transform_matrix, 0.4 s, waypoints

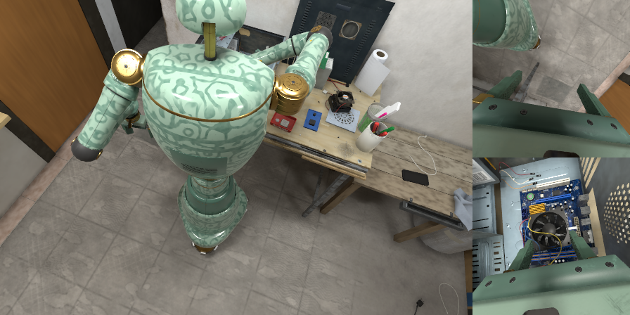R 441 -115 987, 53 -7 -84, -12 -99 1, 69. L 116 370 834, -1 -1 -100, 1 100 -1, 110. Base. Camera -550 -116 1934, 49 0 -87, 14 -99 8
right matrix: 0.836 -0.123 0.534 0.441 -0.101 -0.992 -0.071 -0.115 0.539 0.005 -0.842 0.987; gripper: 0.069
left matrix: -1.000 0.008 -0.006 0.116 0.008 1.000 -0.013 0.370 0.006 -0.013 -1.000 0.834; gripper: 0.110
base: 0.000 0.000 0.000

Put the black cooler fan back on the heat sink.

right matrix: 0.825 -0.190 0.532 0.442 -0.156 -0.982 -0.109 -0.118 0.543 0.007 -0.840 0.986; gripper: 0.059
left matrix: -1.000 -0.001 -0.001 0.116 -0.001 1.000 0.000 0.370 0.001 0.000 -1.000 0.835
